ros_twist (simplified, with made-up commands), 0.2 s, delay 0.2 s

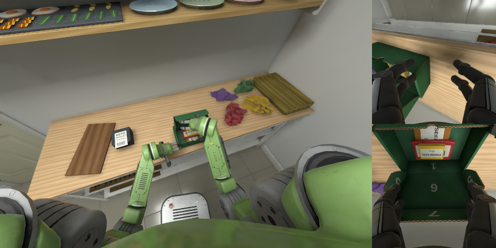R 526 -109 1052, 66 10 -75, -16 99 0, 126, tips 18 -74 146, 18 74 146, -18 74 147, -18 -74 146. L 423 37 923, 38 -33 -87, -14 91 -40, 74, tips 18 45 147, 18 -45 147, -18 -46 147, -18 45 146. Base. Camera 99 -9 1666, 56 -7 -82, -13 -99 0

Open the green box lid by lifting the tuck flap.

right_twist: {linear: {x: 0.114, y: 0.019, z: 0.036}, angular: {x: -0.05, y: 0.42, z: 0.00}}
right_gripper: {position: 0.126}
right_thumb: {thumb_x: 0.000, thumb_y: 0.000, thumb_z: 0.000}
right_index: {index_x: 0.000, index_y: 0.000, index_z: 0.000}
right_middle: {middle_x: 0.000, middle_y: 0.000, middle_z: 0.000}
right_ring: {ring_x: 0.000, ring_y: 0.000, ring_z: 0.000}
left_twist: {linear: {x: 0.000, y: 0.000, z: 0.000}, angular: {x: 0.00, y: 0.00, z: 0.00}}
left_gripper: {position: 0.075}
left_thumb: {thumb_x: 0.000, thumb_y: 0.000, thumb_z: 0.000}
left_index: {index_x: 0.000, index_y: 0.000, index_z: 0.000}
left_middle: {middle_x: 0.000, middle_y: 0.000, middle_z: 0.000}
left_ring: {ring_x: 0.000, ring_y: 0.000, ring_z: 0.000}
cmd_vel: {linear: {x: 0.000, y: 0.000}, angular: {z: 0.00}}
